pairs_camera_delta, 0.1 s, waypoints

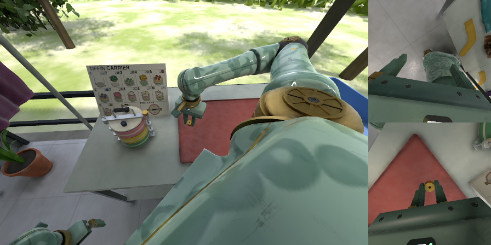R 24 -1 551, -1 61 79, -91 -33 25, 23. L -357 429 447, 0 62 78, 65 -60 47, 110. Base. Head -50 52. Camera 1386, 0 -62 -78

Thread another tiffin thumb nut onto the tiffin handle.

R: position x=-50 y=-17 z=-16 rotation rx=+0.0 ry=-5.9 rz=-7.4 grip=-6 | L: position x=+0 y=+0 z=-1 rotation rx=+0.1 ry=+0.0 rz=+0.0 | base forward=-1 left=+0 turn_left=+0.0
